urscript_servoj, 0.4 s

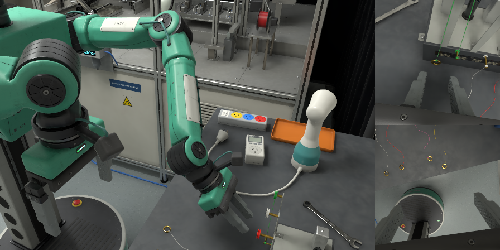R joints 124 49 -108 91 -68 98 -140, 598 -322 319, 0 0 -100, 0 -100 0, 110. L joints 102 -2 -127 68 -115 52 -86, 799 -51 80, 71 4 -71, 7 -100 1, 34. Torso joints 582. Camera 899 -569 699, -36 74 -56, 90 44 0
servoj([2.1723, 0.8601, -1.8932, 1.5956, -1.1869, 1.7062, -2.4426]) # right
rq_move(0) # right
servoj([1.7844, -0.0424, -2.2107, 1.1848, -2.0067, 0.9024, -1.5035]) # left
rq_move(175) # left
set_torso([0.582])

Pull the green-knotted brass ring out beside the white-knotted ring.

servoj([1.6819, -0.0476, -2.1583, 1.0420, -2.0406, 0.8820, -1.6041]) # left
